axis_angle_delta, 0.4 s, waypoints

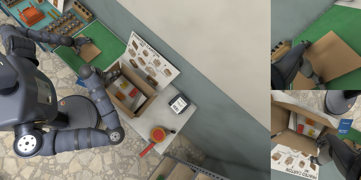R 488 31 1161, 89 24 -38, -36 -10 -93, 42, tips 15 18 124, 21 75 125, 4 75 125, -12 76 122, -28 78 109. L 329 437 853, 2 -1 -100, -86 -51 -1, 96, tips 15 36 107, 21 -130 107, 4 -131 109, -13 -130 105, -29 -120 89. Base. Camera 402 -284 1969, 20 23 -95, 95 -29 13

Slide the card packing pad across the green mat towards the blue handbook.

right position: 0.0 0.0 0.0; thumb: 0.0 0.0 0.0; middle: 0.0 -0.1 0.0; ring: 0.0 0.0 0.0; little: 0.0 0.0 0.0
left position: -0.1 -0.4 2.3; rotation: -0.38 0.92 -0.02 0.5; thumb: 0.0 -0.1 0.0; index: 0.0 0.1 0.0; middle: 0.0 0.1 -0.1; ring: 0.0 0.0 0.0; little: 0.0 0.0 0.0
base: 0.0 0.0 0.0
